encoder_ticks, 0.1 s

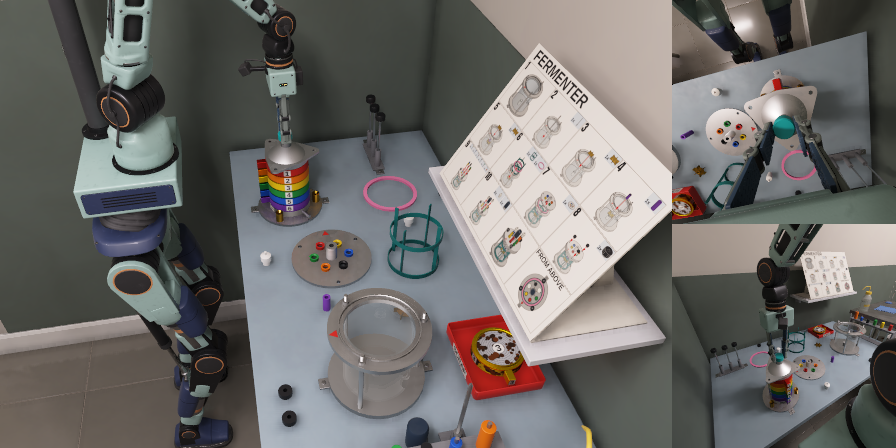R joints 36 10 51 131 -12 43 23, 361 65 243, 0 -1 -100, -1 100 -1, 34. Torso joints 431. Base. Camera 235 -1204 1065, 15 73 -67, 98 -20 0
2459,2166,2628,3537,1906,2539,2307,34,431,0,0,2048

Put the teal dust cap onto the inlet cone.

2457,2169,2626,3538,1903,2536,2310,0,430,0,0,2048
